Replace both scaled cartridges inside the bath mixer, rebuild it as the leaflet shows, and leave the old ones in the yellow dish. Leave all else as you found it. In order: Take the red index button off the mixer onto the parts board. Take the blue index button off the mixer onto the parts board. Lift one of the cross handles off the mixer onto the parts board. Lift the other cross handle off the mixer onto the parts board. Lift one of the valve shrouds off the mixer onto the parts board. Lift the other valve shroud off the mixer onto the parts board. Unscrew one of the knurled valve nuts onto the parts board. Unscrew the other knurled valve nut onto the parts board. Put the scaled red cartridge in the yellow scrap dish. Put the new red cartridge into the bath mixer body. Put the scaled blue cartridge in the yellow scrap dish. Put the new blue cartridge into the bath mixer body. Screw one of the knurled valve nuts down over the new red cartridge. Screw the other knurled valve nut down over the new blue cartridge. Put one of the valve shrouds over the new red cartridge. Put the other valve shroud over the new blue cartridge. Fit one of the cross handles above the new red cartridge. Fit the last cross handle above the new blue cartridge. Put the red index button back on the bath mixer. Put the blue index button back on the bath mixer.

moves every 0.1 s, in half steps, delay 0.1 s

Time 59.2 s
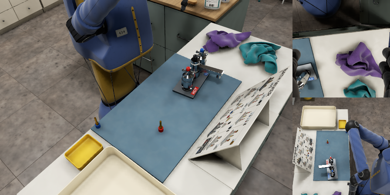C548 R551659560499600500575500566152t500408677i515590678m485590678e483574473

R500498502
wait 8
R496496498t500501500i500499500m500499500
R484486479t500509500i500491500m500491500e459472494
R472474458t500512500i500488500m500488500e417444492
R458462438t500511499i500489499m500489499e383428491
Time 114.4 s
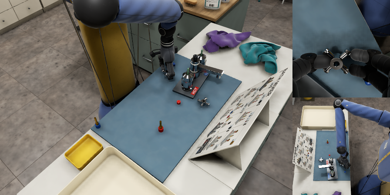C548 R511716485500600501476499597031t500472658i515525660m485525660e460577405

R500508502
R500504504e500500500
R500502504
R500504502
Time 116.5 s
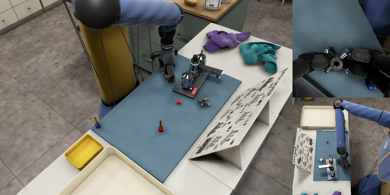C548 R511719485500600501476499597038t500468659i515528660m485528660e460579405

Rt500499500
R500482504t500497503i500505504m500505504
R500452502500498500500m500504503
R506428497498488500500i500503503
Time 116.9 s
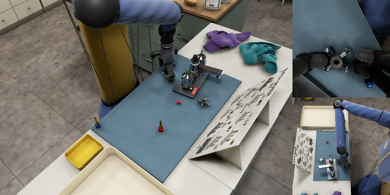C548 R511714485500600501476499597051t500463661i515536663m485536663e460575405

R511416489498474500500e492426497
R520412482500466500500e486420497
R526414473500462500500e478420496
R527418469500462502500
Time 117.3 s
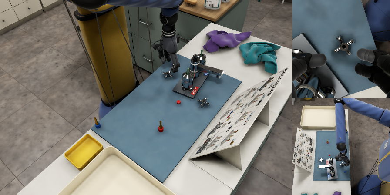C548 R514698481501600500457500590052t500462662i515537664m485537663e458563404

R529416467500462502500
R534428459500462500500
R543446448500462500500
R549462441498462500500e488464503
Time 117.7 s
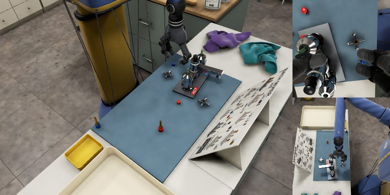C548 R521682472501600500433500574052t500462662i515537664m485537663e453548404

R551474441498464500500e494470505
R547482447498470500500
R534486461500478500500
R522490476500486500500
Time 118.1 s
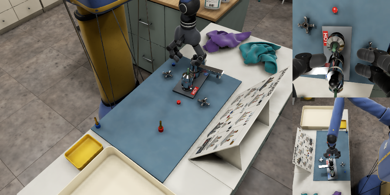C548 R531677460500600500416500555052t500462662i515537664m485537663e452541405

R509494491
R502498502498500498500
R498498504
hold
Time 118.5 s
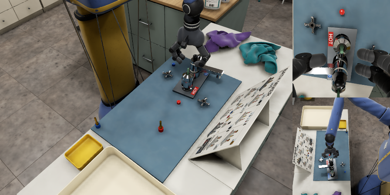C548 R533677458500600500414500551052t500462662i515537664m485537663e452540405

R500510502
R500532502
R498554502
R498566504e518546498
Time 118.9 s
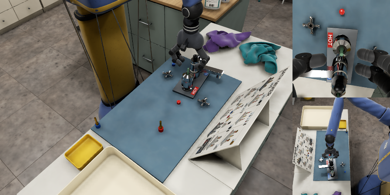C548 R533681457500600500414500552052t500462662i515537664m485537663e453543405

R500566504
R500558504
R498546502
R498532502
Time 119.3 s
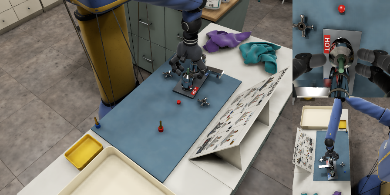C548 R533696458500600500414500552052t500462662i515537664m485537663e456552405

R500516502
R500506504
R500498504500502500500
hold
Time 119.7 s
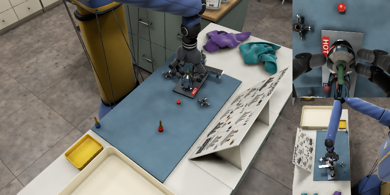C548 R533699458500600500414500552052t500462662i515537664m485537663e457556404

hold
Rt500504497i500496496m500496497
Rt500505496i500495496m500495496
Rm500495497
Rt500497501i500497499m500497499
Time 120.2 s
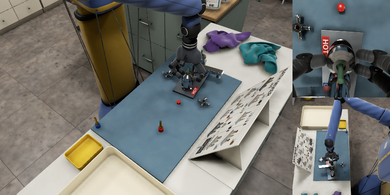C548 R533699458500600500415500552046t500465660i515533661m485534661e457556404

Ri500495500m500495500
Ri500495500m500495500
Ri500495500m500495500
Rt500501500i500499500m500499500
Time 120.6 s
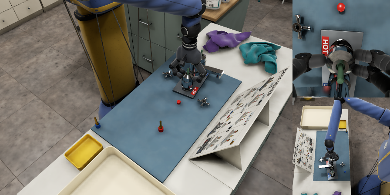C548 R533699458500600500415500552044t500462661i515528660m485528660e457556404

Rt500504498i500499499m500499499
Rt500506498i500498499m500498499
Rt500505498
Rt500504498i500497499m500497499
